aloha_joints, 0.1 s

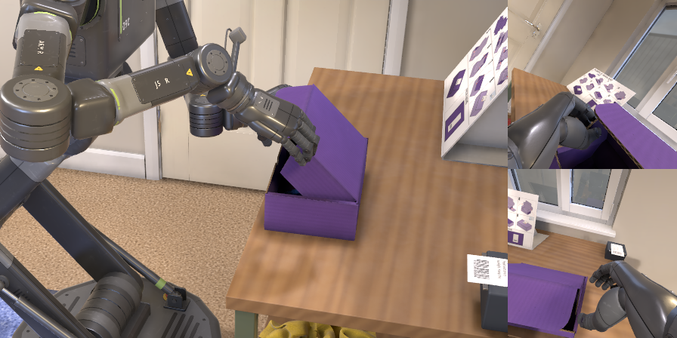R joints 73 71 -79 133 46 -53 87, 438 -183 958, 10 44 -89, 99 -11 6, 59, tips 15 10 125, 21 84 126, 4 84 125, -12 84 121, -27 87 109. L joints 15 15 -65 107 -74 -96 153, 439 86 890, 98 -12 -18, -17 -95 -25, 0, tips 17 -39 124, 23 -53 125, 5 -49 125, -12 -51 120, -28 -49 109. Torso joints 290. Base. Camera 678 -1459 1662, -20 84 -50, 97 24 2
[0.266, 0.258, -1.138, 1.875, -1.288, -1.674, 2.675, 0.00, 0.017, -0.039, 0.124, 0.023, -0.053, 0.125, 0.005, -0.049, 0.125, -0.012, -0.051, 0.120, -0.028, -0.049, 0.109, 1.268, 1.245, -1.373, 2.314, 0.797, -0.931, 1.527, 0.62, 0.015, 0.010, 0.125, 0.021, 0.084, 0.126, 0.004, 0.084, 0.125, -0.012, 0.084, 0.121, -0.027, 0.087, 0.109, 0.290, 0.000, 0.000, 0.000]

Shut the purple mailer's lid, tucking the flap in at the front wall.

[0.267, 0.260, -1.140, 1.874, -1.281, -1.669, 2.668, 0.00, 0.013, -0.062, 0.113, 0.020, -0.038, 0.118, 0.004, -0.041, 0.121, -0.012, -0.051, 0.119, -0.027, -0.049, 0.109, 1.377, 1.081, -1.360, 2.309, 0.905, -1.165, 1.463, 0.62, 0.015, 0.009, 0.124, 0.021, 0.084, 0.126, 0.004, 0.083, 0.125, -0.013, 0.084, 0.121, -0.028, 0.086, 0.109, 0.290, 0.000, 0.000, 0.000]
